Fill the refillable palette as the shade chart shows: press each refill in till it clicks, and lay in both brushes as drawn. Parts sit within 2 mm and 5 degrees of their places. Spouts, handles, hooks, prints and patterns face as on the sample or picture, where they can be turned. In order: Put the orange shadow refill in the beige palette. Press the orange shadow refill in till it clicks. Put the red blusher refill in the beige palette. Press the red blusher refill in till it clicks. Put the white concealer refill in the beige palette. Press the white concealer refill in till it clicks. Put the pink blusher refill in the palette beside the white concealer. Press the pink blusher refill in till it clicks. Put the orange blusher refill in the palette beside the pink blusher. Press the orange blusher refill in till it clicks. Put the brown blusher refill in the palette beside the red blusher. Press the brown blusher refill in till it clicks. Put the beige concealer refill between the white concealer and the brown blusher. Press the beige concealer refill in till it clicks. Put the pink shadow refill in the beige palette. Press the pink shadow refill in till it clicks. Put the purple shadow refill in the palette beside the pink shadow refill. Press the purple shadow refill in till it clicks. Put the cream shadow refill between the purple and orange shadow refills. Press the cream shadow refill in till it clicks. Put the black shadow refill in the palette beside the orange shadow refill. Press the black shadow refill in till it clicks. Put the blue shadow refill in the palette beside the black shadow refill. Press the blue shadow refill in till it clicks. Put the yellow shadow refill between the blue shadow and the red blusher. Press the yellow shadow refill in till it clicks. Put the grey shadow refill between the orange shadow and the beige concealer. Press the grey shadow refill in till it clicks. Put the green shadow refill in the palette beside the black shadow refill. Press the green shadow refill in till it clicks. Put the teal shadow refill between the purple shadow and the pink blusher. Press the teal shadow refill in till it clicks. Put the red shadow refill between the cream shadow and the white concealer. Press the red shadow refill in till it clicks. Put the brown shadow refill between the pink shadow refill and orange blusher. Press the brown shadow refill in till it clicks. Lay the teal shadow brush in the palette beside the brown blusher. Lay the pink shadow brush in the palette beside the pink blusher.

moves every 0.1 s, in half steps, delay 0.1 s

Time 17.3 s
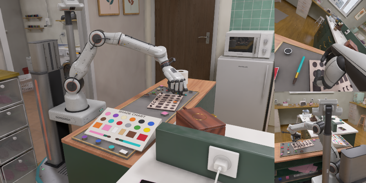C519 R559629592499600499562500422022t524536654i524597656m508561605r486557593l470556583e435534615

R526498590503462499500l500499501
R525498592503462499500l500499501
R526498590503462499500
R525498587501464498500
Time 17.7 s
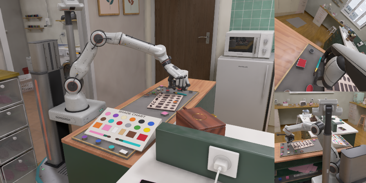C519 R565629612498600499582501442022t524536654i524597656m508561605r486557594l470555584e436535619

R522498579502468496500
R515500558504476497500
R508500535503486499500
R504500515503494499500
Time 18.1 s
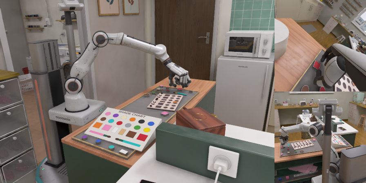C519 R570629627499600499592500461022t524536654i524597656m508561605r486557594l470555585e438536622

R500498504503498499500
hold
hold
R499508497
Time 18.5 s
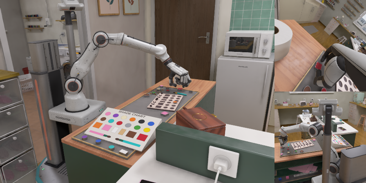C519 R570629629499600500593501463022t524536654i524597656m508561605r486557594l470555585e439537623

R502518496
R504524495
R504520495
R502516496
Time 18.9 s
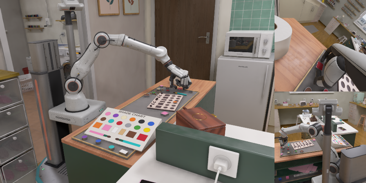C519 R571633628499600500593501463022t524536654i524597656m508561605r486557594l470555585e440538623

R499510497t500503500i500497500
R498504499t500505500i500495500
R497504501
Rt500503500i500495500
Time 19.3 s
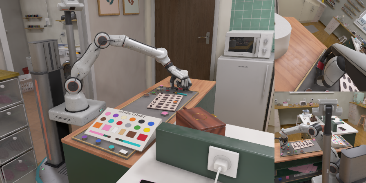C519 R572635628500600500593500463017t524540655i524595656m508561605r486557594l470555585e441539623

Ri501495500
hold
Rt500498500i500499500
R496498500t500501499i500497499m500500498r500500498l501501498
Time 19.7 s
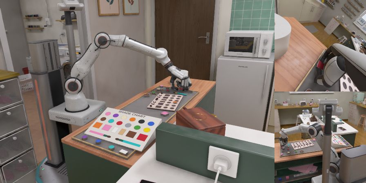C519 R572635627500600500593500463015t524541655i525593656m508561605r486557594l470555585e441539623

R494492499t501505498i501494498m501500495r500500496l501501496
R495482497
R493472492t500507498i501493498m500500495r500500496l501501496
R481472474m500500495r499500496l501501497
